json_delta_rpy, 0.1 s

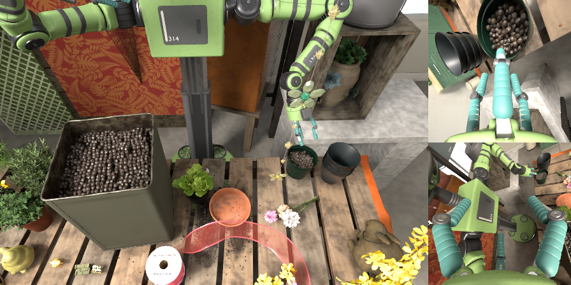R 328 -103 644, -35 80 -48, 93 37 -5, 102. L 355 444 125, 48 34 -81, -12 -89 -44, 55. Camera 970 96 867, -63 0 -78, 1 100 -2

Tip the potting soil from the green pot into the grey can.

{"left": {"position": {"x": 4.9, "y": 3.9, "z": -8.2}, "rotation": {"roll": 0.1, "pitch": 0.0, "yaw": 0.2}, "grip": 0.50}}
